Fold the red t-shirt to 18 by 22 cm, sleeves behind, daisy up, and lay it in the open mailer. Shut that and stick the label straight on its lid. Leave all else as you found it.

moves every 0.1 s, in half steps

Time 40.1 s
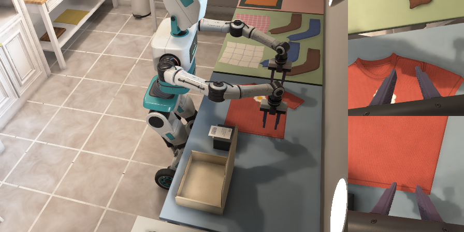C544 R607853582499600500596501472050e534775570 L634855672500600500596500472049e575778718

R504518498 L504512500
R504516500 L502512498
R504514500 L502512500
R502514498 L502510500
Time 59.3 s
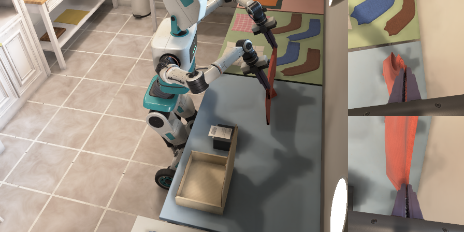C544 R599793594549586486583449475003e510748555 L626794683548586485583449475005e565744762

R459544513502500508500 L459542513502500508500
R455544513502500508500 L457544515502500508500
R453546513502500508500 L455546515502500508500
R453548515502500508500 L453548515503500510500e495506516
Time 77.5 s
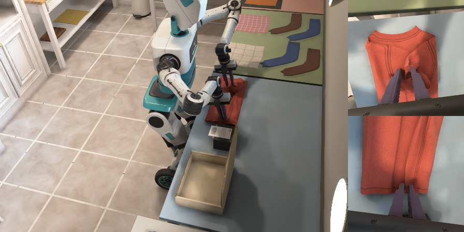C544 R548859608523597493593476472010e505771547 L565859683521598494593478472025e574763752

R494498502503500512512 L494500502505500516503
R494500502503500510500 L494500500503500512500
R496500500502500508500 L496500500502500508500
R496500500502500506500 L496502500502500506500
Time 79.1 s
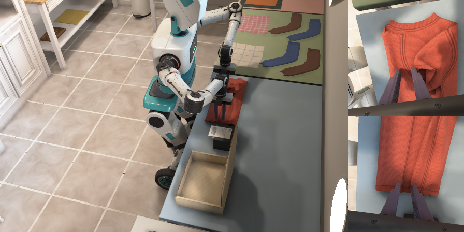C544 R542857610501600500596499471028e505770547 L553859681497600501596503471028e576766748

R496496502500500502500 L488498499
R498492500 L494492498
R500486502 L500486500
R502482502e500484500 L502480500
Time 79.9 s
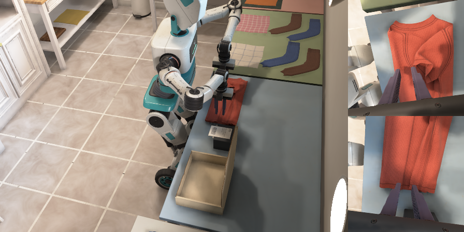C544 R542849611500600500596500471028e505765548 L552850680498600500596502471028e575760749

R506456506 L502450498500500498500
R506456506 L502452498e490468505
R506460504 L502456498500500498500
R504468504 L502462498
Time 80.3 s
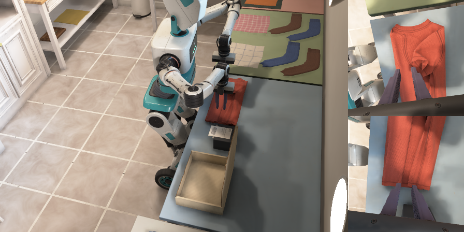C544 R544839612500600500596500471028e505762548 L552840680499600500596501471028e573754750

R504474504 L502470500
R502480502 L502478500
R502486502 L500484498
R502492502 L500492500
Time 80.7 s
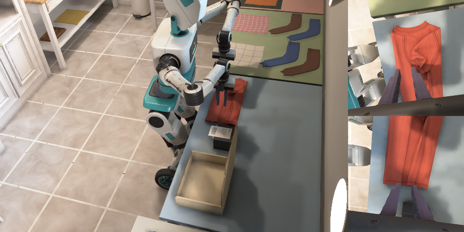C544 R544835613500600500596500471028e506760549 L552834680499600500596500471028e572752751

hold
hold
hold
L504500498500504500500
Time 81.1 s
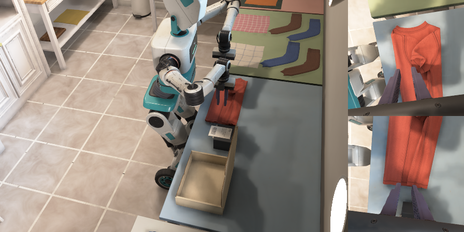C544 R544834613500600500596500471028e506760549 L553834680499600500596501471028e572751751

L508500498500508500500
L512500497500510500500
L512500497500510500500
L514502495500510500500
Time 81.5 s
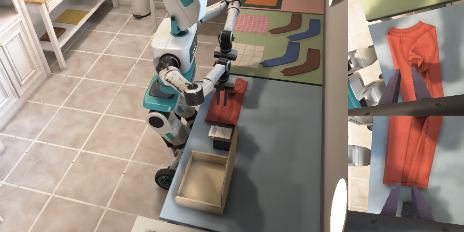C544 R544834613500600500596500471028e506760549 L555834679499600500593501464028e572752751

L514502495500512498497
L516502495500514498500
L518502495500516500500
L520502495500518500500
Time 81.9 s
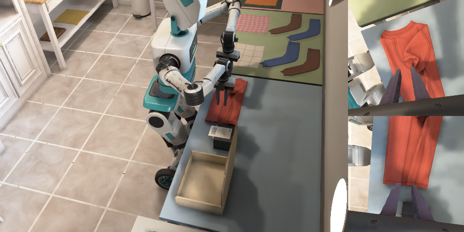C544 R544834613500600500596500471028e506760549 L559835678500600500589500453025e572753750

L520504495500520500500
L522506495500522500500
L524506495500524500497
L526506492500526500500
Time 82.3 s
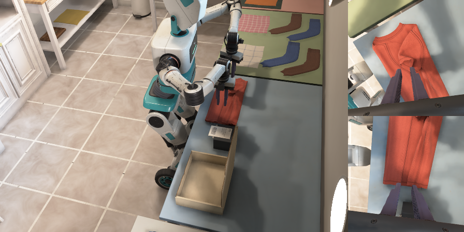C544 R544834613500600500596500471028e506760549 L564836677500600500579500439022e573756750

L526508492500528500500
L526512492500530500500e504508496
L526512494500532500497e502504496
Re498494500 L524514495500532500500
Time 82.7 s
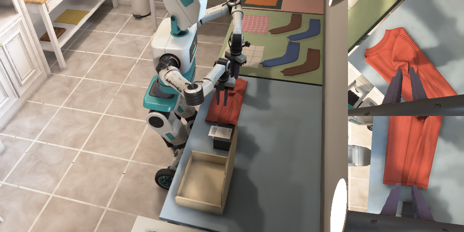C544 R544834613500600500596500471028e506760549 L570838675499600500563501422019e574758749

L522514495500532498500
L520516495500534498500
L516516495500534500497
L514516495500534500500
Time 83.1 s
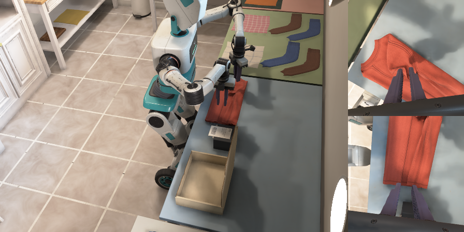C544 R544834613500600500596500471028e506759549 L573842674500600500541501409016e575760748

L512516495500534500500
L510518497500532500500
L508520498500532500500
L506522498500530500500
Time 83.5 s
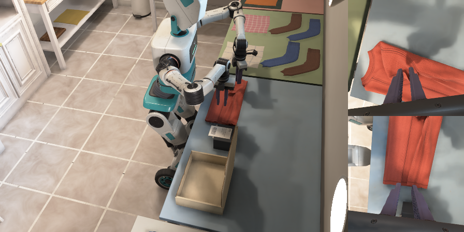C544 R544834613500600500596500471028e506759549 L575846674499600501516501401016e575764747

L506522500498528500497
L506522500498526500500
L504522498500524500500
L504520498500524498500
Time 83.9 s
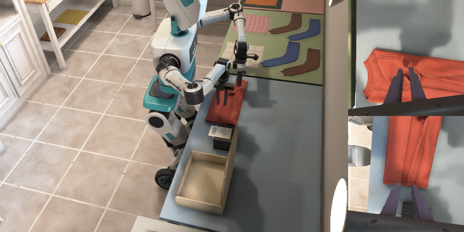C544 R544834613500600500596500471028e506759549 L577851673500600500497500400013e576767747

L502520500500522498500
L502520500500518500500
L502516500500516500500
L500514500500514500500
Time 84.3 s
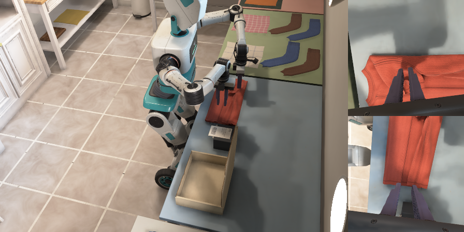C544 R544834613500600500596500471028e506759549 L577855673500600500483500401013e576769746

L500514500500514500500
L502512498500512500500
L502510498500510500500
L500510500500510500500
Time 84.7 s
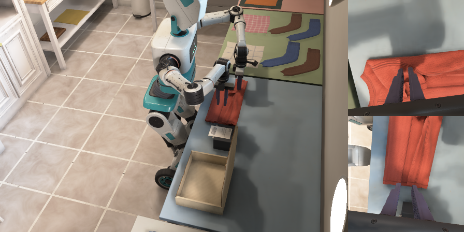C544 R544834613500600500596500471028e506759549 L577857673500600500474500403013e576771746

L500510502500508500500
L498506502
L494502502
L492502502
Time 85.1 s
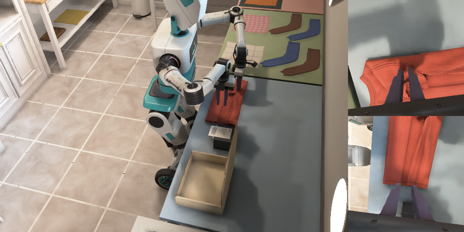C544 R544834613500600500596500471028e506759549 L576858673500600500471500404013e576771746

L492502502
L488502503
L486502505
L486502505e500494502
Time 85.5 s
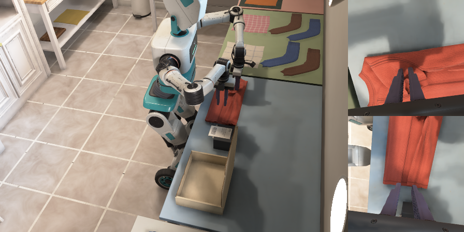C544 R544834613500600500596500471028e506759549 L574859674500600500472500404013e576772746

L482502505e498492502
L478502505
L476502507
L477500509500500500497
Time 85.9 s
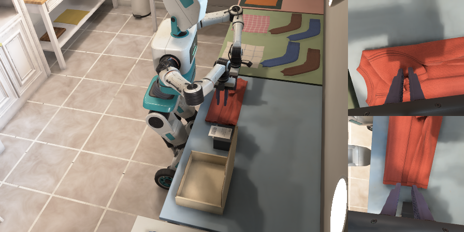C544 R544834613500600500596500471028e505760549 L569859676500600500472500404013e576770747

L473504512
L469502512
L465502512500500500496
L465502512
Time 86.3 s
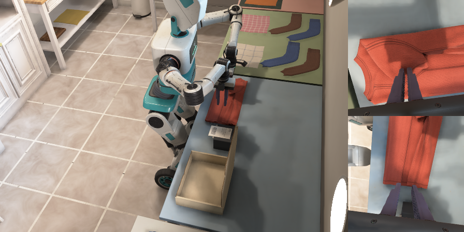C544 R544834613500600500596500471028e505760549 L562860678500600500472500404008e576771749

L465502514500500500504
L467502514
L471500510
L476500507
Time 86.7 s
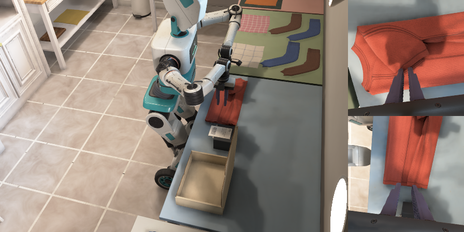C544 R544834613500600500596500471028e505760549 L555860681500600500472500404012e576771750

L482500507
L488498505
L490496503
L494494500
